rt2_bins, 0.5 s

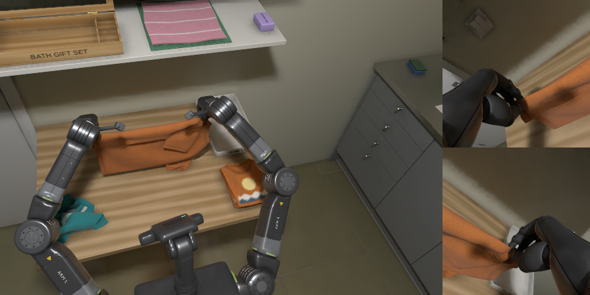R 686 -204 293, 18 0 -98, 98 1 18, 0, tips 17 48 121, 23 59 125, 4 55 124, -12 53 122, -27 55 109. L 684 182 291, 17 0 -98, -98 0 -17, 0, tips 17 -44 122, 22 -58 125, 4 -54 124, -12 -52 122, -28 -54 109. Base. Camera -181 93 1244, 58 -26 -77, -30 -95 9

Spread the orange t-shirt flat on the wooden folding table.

0 118 129 143 129 126 128 255 128 128 128 128 128 128 128 128 128 128 128 128 128 128 128 117 128 143 129 126 128 255 128 128 128 128 128 128 128 128 128 128 128 128 128 128 128 128 128 128
